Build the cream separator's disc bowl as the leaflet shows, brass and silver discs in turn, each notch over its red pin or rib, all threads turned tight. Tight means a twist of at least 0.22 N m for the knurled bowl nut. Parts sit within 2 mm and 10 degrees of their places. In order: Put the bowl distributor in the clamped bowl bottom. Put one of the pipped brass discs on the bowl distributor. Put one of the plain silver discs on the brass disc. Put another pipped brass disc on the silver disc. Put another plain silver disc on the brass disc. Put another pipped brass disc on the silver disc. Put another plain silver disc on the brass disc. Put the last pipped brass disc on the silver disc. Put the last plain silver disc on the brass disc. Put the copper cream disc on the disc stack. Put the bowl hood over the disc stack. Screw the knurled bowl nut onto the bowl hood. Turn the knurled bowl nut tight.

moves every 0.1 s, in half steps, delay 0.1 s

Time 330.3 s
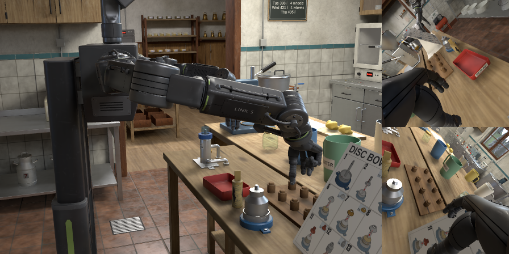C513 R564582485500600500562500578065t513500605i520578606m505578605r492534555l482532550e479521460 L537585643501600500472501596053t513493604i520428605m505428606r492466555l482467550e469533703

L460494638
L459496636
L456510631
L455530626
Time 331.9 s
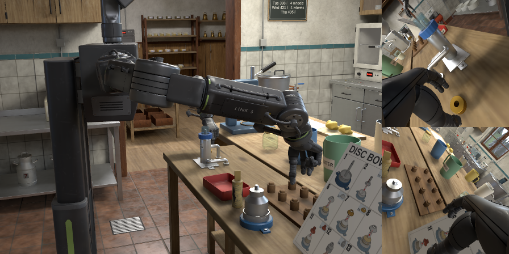C513 R564582485500600500562500578065t513500605i520578606m505578605r492534555l482532550e479521460 L517622704500600499472501596053t513493604i520428605m505428606r492466555l482467550e453540708

hold
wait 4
L499498497
hold
hold
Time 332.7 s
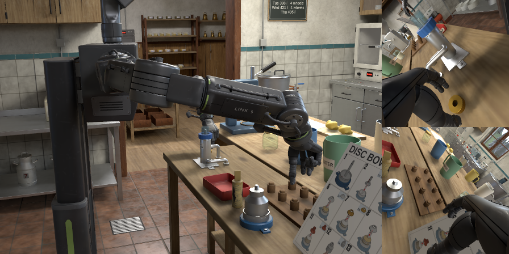C513 R564582485500600500562500578065t513500605i520578606m505578605r492534555l482532550e479521460 L517622704500600500472500596053t513493604i520428605m505428606r492466555l482467550e454540708

hold
L498512499t500496500i500503500m500503499
L496524499t500495500i500502500m500502499
L496534499t501487499i500506500m500506499r500500498l500500499
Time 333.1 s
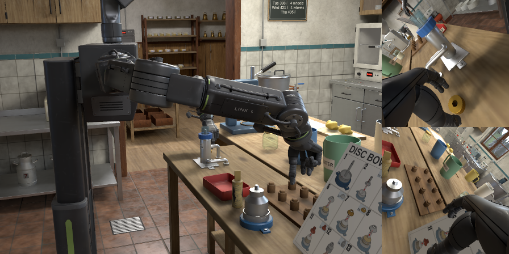C513 R564582485500600500562500578065t513500605i520578606m505578605r492534555l482532550e479521460 L517623704500600500472500596050t513492604i520429605m505429605r492466555l482467550e454540707

L496534499t500498500i500501500m500501500r500500501l500501500
L498524499t500490499i500506500m500506500r500500499l500500499
Lt499505500i500499500m500500501r500500501l500500501
hold
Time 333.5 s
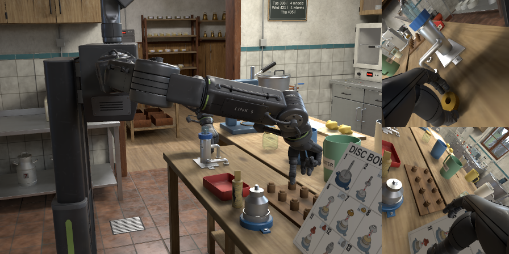C513 R564582485500600500562500578065t513500605i520578606m505578605r492534555l482532550e479521460 L517629704500600500472500596037t513483604i520434605m505434605r492466555l482467549e456544706

Lt500507501
Li500499500
L498498499t500501500
Lt500493500i500506500m500506500
Lt500487500i500511500m500512500
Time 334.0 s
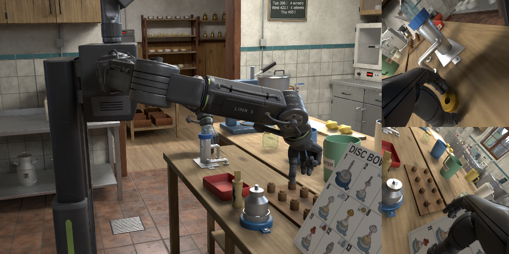C513 R564582485500600500562500578065t513500605i520578606m505578605r492534555l482532550e479521460 L517629704500600500472500596045t513490604i520432605m505433606r492466555l482467550e456544706

Li500512500m500513499
Lt500490500i500510500m500506499
Lt500499499i500501500m500502499
Lt501492498i499502499m500504498r500500499l501500499
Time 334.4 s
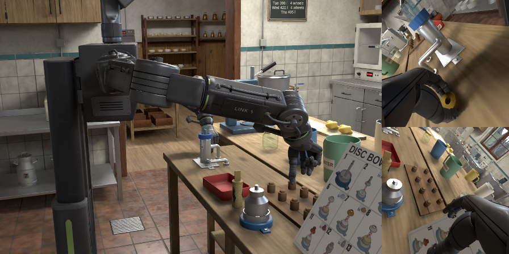C513 R564582485500600500562500578065t513500605i520578606m505578605r492534555l482532550e479521460 L517629704500600500472500596028t512482605i520442606m505441606r492466555l482467550e456544706

Lt502486496i499504498m500507497r500500497l501500498
Lt502483496i499506498m500508497
L498492499i499507498l501500498
L498482499r500500498l500500498
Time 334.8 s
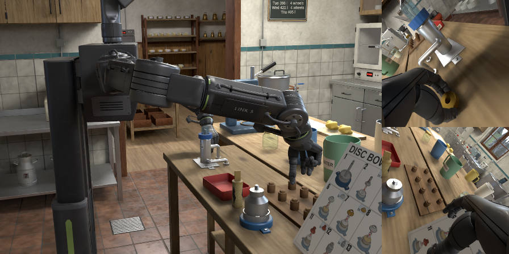C513 R564582485500600500562500578065t513500605i520578606m505578605r492534555l482532550e479521460 L517629704500600500472500596027t513481604i520441605m505442605r492466553l482467548e456544706

L498460499r500500498
L498436499r500500498l500500498
L500408494
L506388483r500500498l500499498
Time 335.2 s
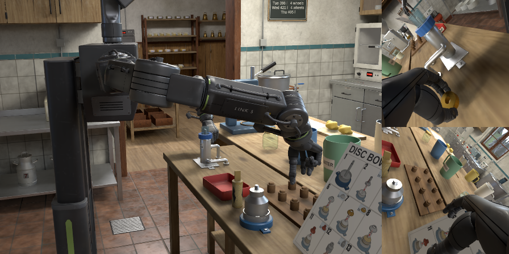C513 R564582485500600500562500578065t513500605i520578606m505578605r492534555l482532550e479521460 L517622704500600500472500596027t513481604i520441605m506442605r492467551l482467546e454541707

L514384458
L525396431
L536414406t501484496r500499498l500499498
L543430390e522486499
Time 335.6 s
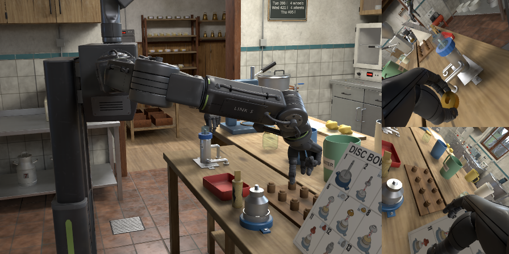C513 R563582485500600500562500578065t513500605i520578606m505578605r492534555l482532550e479521460 L520604696500600500472500596027t513481604i520441605m506442605r492466549l482466545e448533710

L545448380e534496494
L545468374e546502490
L542484369t500485496r499499499e556512485
L539492365e563512481
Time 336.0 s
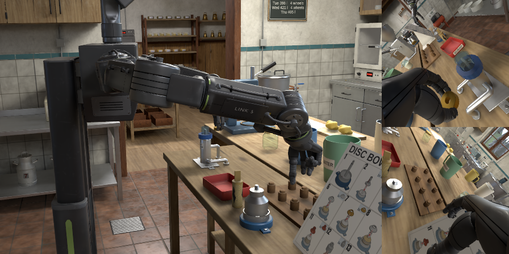C513 R564582485500600500562500578065t513500605i520578606m505578605r492534555l482532550e479521460 L528596676500600500472500596027t513481604i520441605m506442605r492466548l482465543e452532709

L537496365
L535496364
L533498363
L533496365
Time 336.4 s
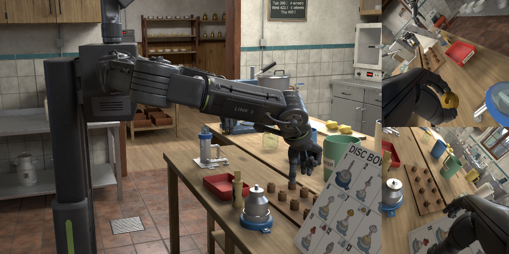C513 R564582485500600500562500578065t513500605i520578606m505578605r492534555l482532550e479521460 L534595653500600500472500596027t512481604i520441605m506442605r491465547l482465543e463534706

L531496365
L527496363e586512446
L523496362e588508439
L521496362e586506434
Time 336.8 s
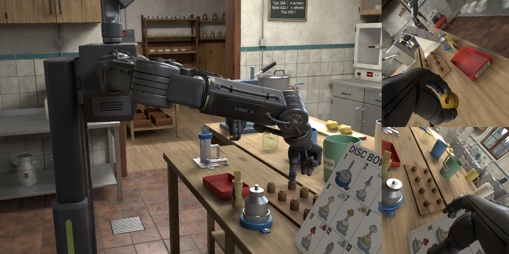C513 R564582485500600500562500578065t513500605i520578606m505578605r492534555l482532550e479521460 L540595630500600500472500596027t512481604i520441605m506442605r491465547l482465543e476537699

L519496363
L519496363
L517496362
L513496361e574506407
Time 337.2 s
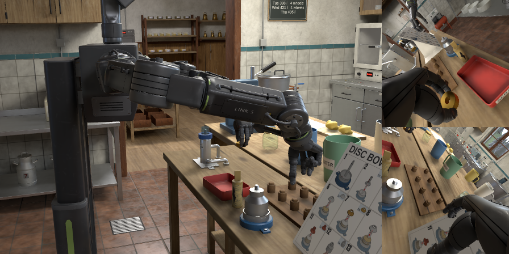C513 R564582485500600500562500578065t513500605i520578606m505578605r492534555l482532550e479521460 L544595607500600500472500596027t512481604i520441605m506442605r491465547l482465543e490538687

L509496362e567506402
L506496363e562502396
L504498362t502485497r500499500e556502390
L502498361
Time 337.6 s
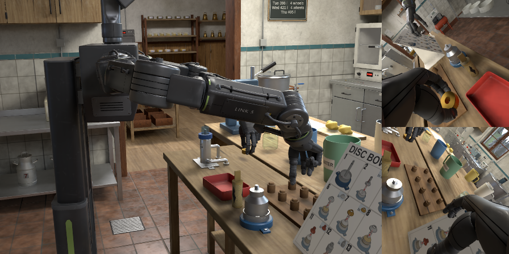C513 R564582485500600500562500578065t513500605i520578606m505578605r492534555l482532550e479521460 L546595583500600500472500596027t512481604i520441605m506442605r491465547l482465543e501539671

L502496361
L500496363
L498498362
L493500363
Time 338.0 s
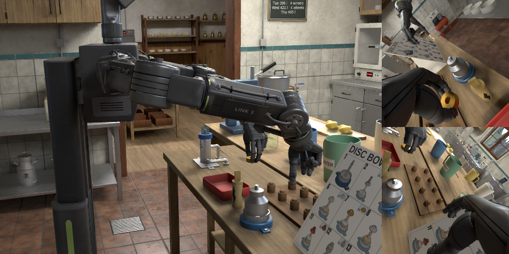C513 R564582485500600500562500578065t513500605i520578606m505578605r492534555l482532550e479521460 L546594560500600500472500596027t513481605i520441605m506442605r491464547l482465543e509540651

L492502362e507502361
L489506363
L488510373
L488514392
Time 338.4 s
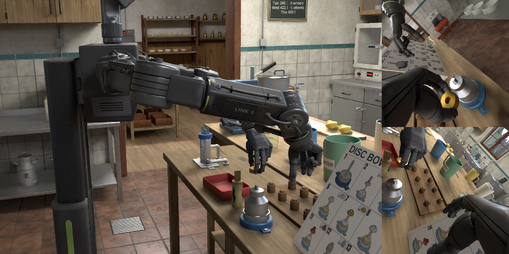C513 R564582485500600500562500578065t513500605i520578606m505578605r492534555l482532550e479521460 L545595536500600500472500596027t513481605i520441605m506442605r491464547l482465543e510540629

L491514425
L494508460
hold
hold
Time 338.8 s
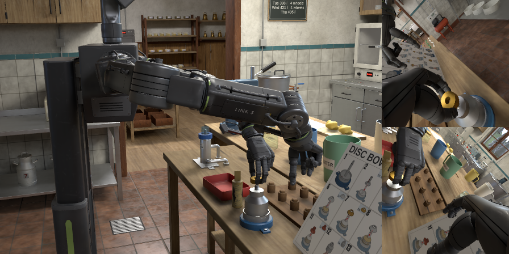C513 R564582485500600500562500578065t513500605i520578606m505578605r492534555l482532550e479521460 L544597523500600500472500596027t513481605i520441605m506442605r491464547l482465543e507542613

hold
hold
hold
hold
hold
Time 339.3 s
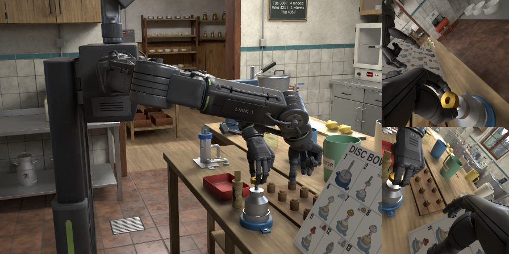C513 R564582485500600500562500578065t513500605i520578606m505578605r492534555l482532550e479521460 L544598523500600500472500596027t513481605i520441605m506442605r491464547l482465543e506542613

L496498505
hold
hold
hold
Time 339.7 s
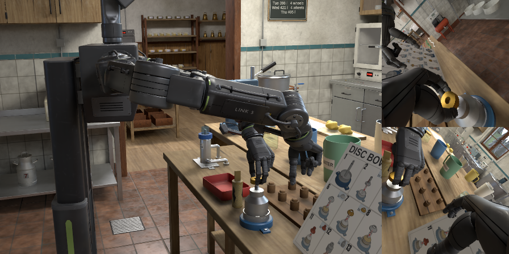C513 R564582485500600500562500578065t513500605i520578606m505578605r492534555l482532550e479521460 L544598523500600500472500596027t513481605i520441605m506442605r491464547l482465543e507542613

L499504504
L501510504
L501514504
L499516504
L497516503
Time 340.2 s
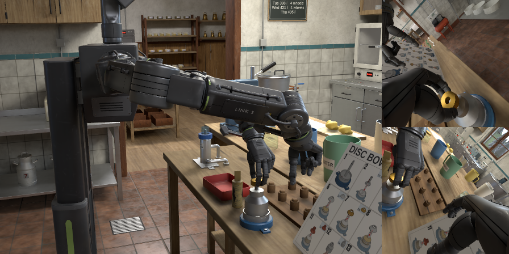C513 R564582485500600500562500578065t513500605i520578606m505578605r492534555l482532550e479521460 L544599524500600500472500596027t513481605i520441605m506442605r491464547l482465543e506543613

L497514503
Lt501484496i500507499m499507499
L497504503
hold
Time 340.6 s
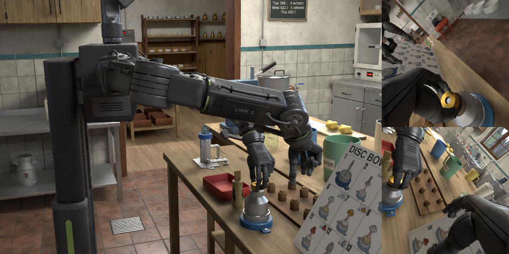C513 R564582485500600500562500578065t513500605i520578606m505578605r492534555l482532550e479521460 L544602524500600500472500596027t513481605i520441605m505442605r491464547l482465543e506545612

hold
Ri500498500m500497500 Lt500488497i499506498m500506498
Rt500506500i500492500m500492500 Lt500496499i500502499m500502499
Rt500510500i500489500m500490500 Lt500501500i500499500m500499500
Ri500496500m500495500 L497500503t500501500i500498500m500498500
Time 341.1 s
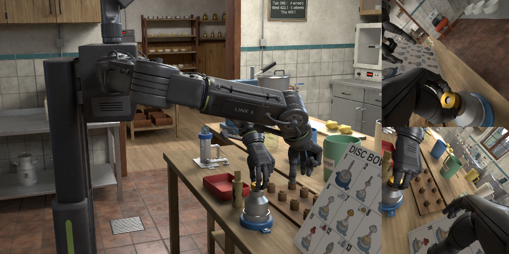C513 R564582485500600500562500578058t513503605i520573606m505573605r492534555l482532550e479521460 L544602524500600500472500596028t513481604i521441605m505442606r491464547l482465543e505545612

Rt500507499i500496500m500496500 Lt500502500i500498500m500498500
Rt500501500m500497500 Lt500502500i500497500m500497500
Rt500499500i500498500m500498500 Lt500505500i500495500m500493500r500501501l500500501
Rt500501500 Lt500510500i500490500m500489500r500501504l500501503
